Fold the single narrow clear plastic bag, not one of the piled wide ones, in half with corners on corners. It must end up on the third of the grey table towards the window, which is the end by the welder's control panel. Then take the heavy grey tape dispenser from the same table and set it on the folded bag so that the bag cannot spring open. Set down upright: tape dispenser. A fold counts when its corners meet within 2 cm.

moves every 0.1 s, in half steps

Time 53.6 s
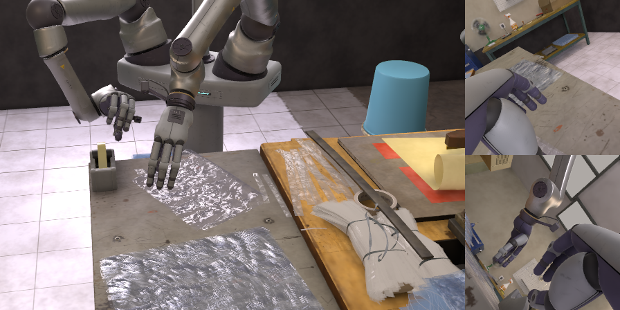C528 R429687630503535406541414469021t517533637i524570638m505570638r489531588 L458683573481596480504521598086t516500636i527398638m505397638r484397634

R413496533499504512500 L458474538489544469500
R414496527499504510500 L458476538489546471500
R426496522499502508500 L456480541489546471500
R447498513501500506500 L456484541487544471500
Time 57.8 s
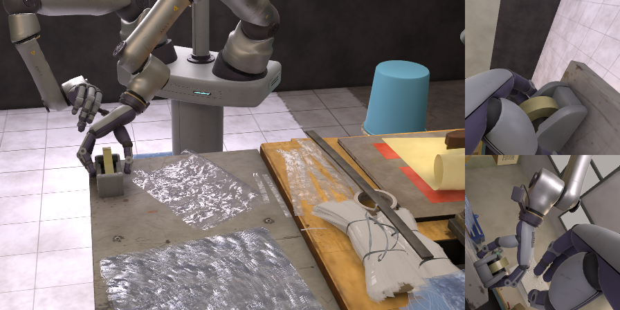C528 R407686638497534406548418469021t517533637i524570638m506570638r489531588 L427695597511582444598500519063t517489637i526409638m506410638r485410634

Lt500496500i500505500m500505500r500505500
Lt500496500i500501500m500500499r500505500
Lt500496500i500499500m500499500r500499500
Lt500496500r500499500
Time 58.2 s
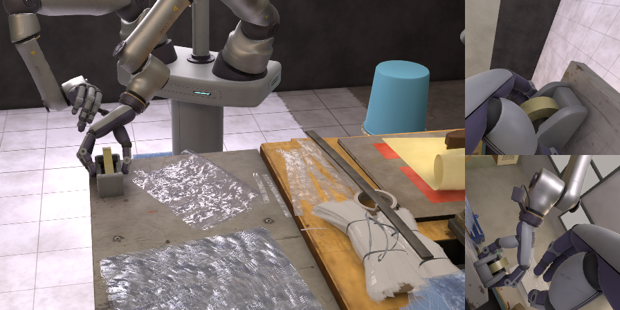C528 R407686638497534406548418469021t517533637i524570638m505570638r489531588 L427695597511582444598500519057t517484637i526410638m506411638r485412634

Lt500496500
Lt500495499i500504499m500502499r500501500
Lt501483497i499511499m500506499r500503500
Lt502472494i499518498m500510498r500505499
Lt502469492i499519497m500511498r500506499
Lt502468492i498520497m500512498
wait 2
Lt503467491
hold
L500498500
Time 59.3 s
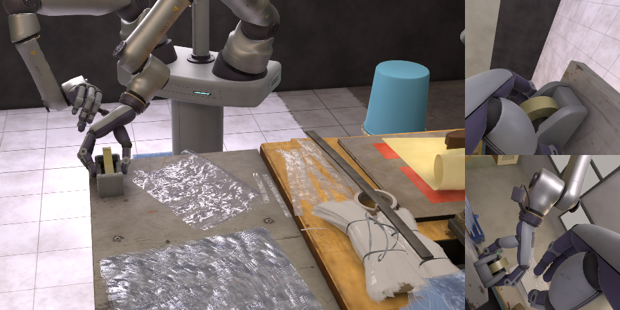C528 R407686638497534406548418469021t517533637i524570638m505570638r489531588 L427695597511582444598500519052t517481637i526412638m506412638r485413634

L500490500
L500478500
L502458500500498500500
L504444498t500468491m500511497r500505499
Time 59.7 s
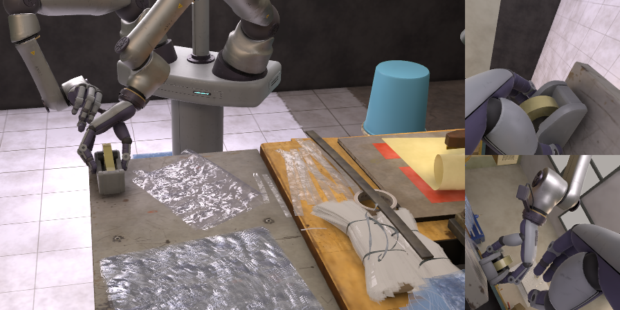C528 R407686637497534406548418469021t517533637i524570638m506570638r489531588 L428691597512582444598499520052t519481637i526412638m506413638r485413634

L516442494498494502500
L533452491498488502500
L553466487500482500500
L568478481500478500500
